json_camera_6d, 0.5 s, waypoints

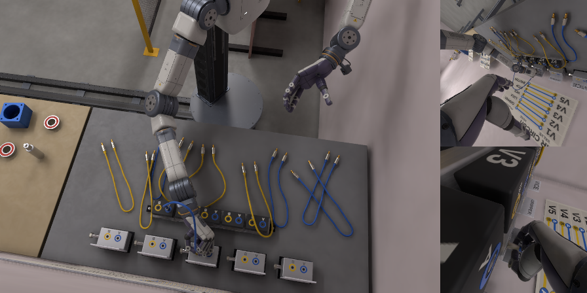R -78 356 1066, -29 95 7, 94 30 -15, 0, tips 15 37 104, 19 57 108, 7 45 62, -10 43 56, -22 42 51. L 262 -123 973, -16 90 -40, 84 -9 -54, 96, tips 15 12 123, 21 -106 124, 4 -106 125, -13 -107 122, -28 -104 102. Base. Camera 1184, -1 -38 -92
{"right": {"position": [-0.078, 0.356, 1.066], "rotation": [0.167, -0.017, 0.986, 0.943, 0.296, -0.154], "gripper": 0.000, "thumb": [0.015, 0.037, 0.104], "index": [0.019, 0.057, 0.108], "middle": [0.007, 0.045, 0.062], "ring": [-0.010, 0.043, 0.056], "little": [-0.022, 0.042, 0.051]}, "left": {"position": [0.262, -0.123, 0.973], "rotation": [0.523, 0.420, 0.742, 0.838, -0.091, -0.538], "gripper": 0.096, "thumb": [0.015, 0.012, 0.123], "index": [0.021, -0.106, 0.124], "middle": [0.004, -0.106, 0.125], "ring": [-0.013, -0.107, 0.122], "little": [-0.028, -0.104, 0.102]}, "base": [0.000, 0.000, 0.000]}

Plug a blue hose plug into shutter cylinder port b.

{"right": {"position": [-0.078, 0.355, 1.066], "rotation": [0.157, -0.033, 0.987, 0.944, 0.300, -0.140], "gripper": 0.000, "thumb": [0.017, 0.034, 0.106], "index": [0.018, 0.060, 0.106], "middle": [0.007, 0.043, 0.069], "ring": [-0.010, 0.041, 0.061], "little": [-0.021, 0.039, 0.056]}, "left": {"position": [0.261, -0.120, 0.973], "rotation": [0.523, 0.418, 0.742, 0.837, -0.091, -0.539], "gripper": 0.096, "thumb": [0.015, 0.012, 0.123], "index": [0.021, -0.106, 0.124], "middle": [0.004, -0.106, 0.125], "ring": [-0.013, -0.107, 0.122], "little": [-0.028, -0.104, 0.102]}, "base": [0.000, 0.000, 0.000]}
